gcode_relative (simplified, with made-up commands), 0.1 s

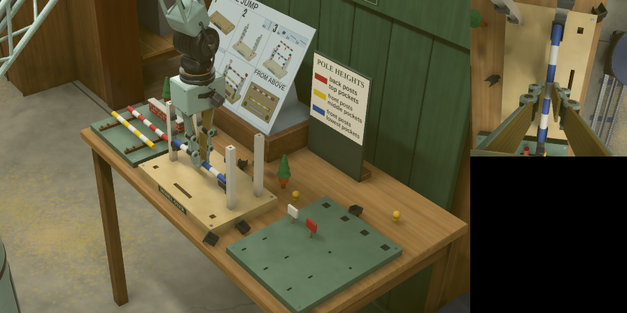R 736 155 898, -1 0 -100, -100 0 1, 14. Camera -106 -1128 1938, 50 66 -56, 80 -60 -1

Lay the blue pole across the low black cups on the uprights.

G91 G1 X0.2 Y0.0 Z-1.3 A0.0 B0.0 C0.0 S0.1
